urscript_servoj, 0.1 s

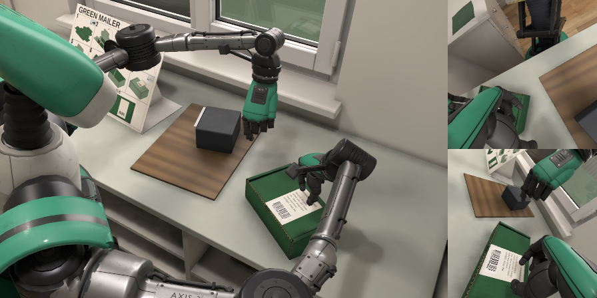R joints 98 40 -86 81 112 -64 -43, 575 -88 921, 0 0 -100, 19 98 0, 16, tips 16 25 124, 16 68 125, 6 43 74, -10 40 66, -21 39 59. L joints 102 29 -78 76 101 -101 -83, 551 126 972, 28 31 -91, 62 67 42, 40, tips 15 -9 125, 15 -84 126, 6 -43 74, -10 -40 66, -22 -39 59. Torso joints 199. Base. Camera 136 -596 1618, 31 68 -66, 91 -41 1
servoj([1.7059, 0.6996, -1.4955, 1.4185, 1.9604, -1.1142, -0.7562]) # right
rq_move(213) # right
set_thumb([0.016, 0.025, 0.124]) # right
set_index([0.016, 0.068, 0.125]) # right
set_middle([0.006, 0.043, 0.074]) # right
set_ring([-0.010, 0.040, 0.066]) # right
set_little([-0.021, 0.039, 0.059]) # right
servoj([1.7734, 0.5122, -1.3680, 1.3294, 1.7584, -1.7662, -1.4570]) # left
rq_move(149) # left
set_thumb([0.015, -0.009, 0.125]) # left
set_index([0.015, -0.084, 0.126]) # left
set_middle([0.006, -0.043, 0.074]) # left
set_ring([-0.010, -0.040, 0.066]) # left
set_little([-0.022, -0.039, 0.059]) # left
set_torso([0.199])
set_base([0.000, 0.000, 0.0000])

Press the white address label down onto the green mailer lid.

servoj([1.6772, 0.6259, -1.5302, 1.3785, 1.9524, -1.0759, -0.7980]) # right
rq_move(224) # right
set_thumb([0.015, 0.025, 0.124]) # right
set_index([0.015, 0.070, 0.125]) # right
set_middle([0.006, 0.044, 0.074]) # right
set_ring([-0.010, 0.040, 0.067]) # right
set_little([-0.021, 0.039, 0.060]) # right
servoj([1.7741, 0.5094, -1.3682, 1.3263, 1.7583, -1.7666, -1.4570]) # left
set_ring([-0.010, -0.040, 0.065]) # left
set_little([-0.021, -0.039, 0.060]) # left
set_base([0.000, 0.000, 0.0004])
